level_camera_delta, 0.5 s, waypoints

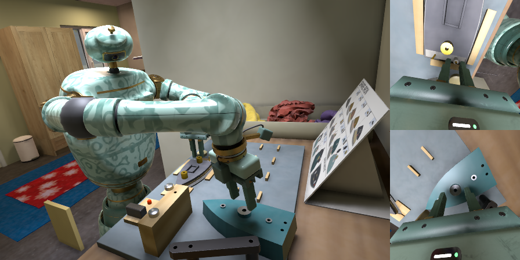R 67 321 437, 14 99 9, 53 0 -85, 44. L -36 371 813, 0 100 0, -89 0 46, 21. Base. Camera 1226, -4 31 95, 99 13 0

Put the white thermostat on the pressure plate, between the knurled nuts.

R500500500500499500500 L569465547499459500522 B500500500
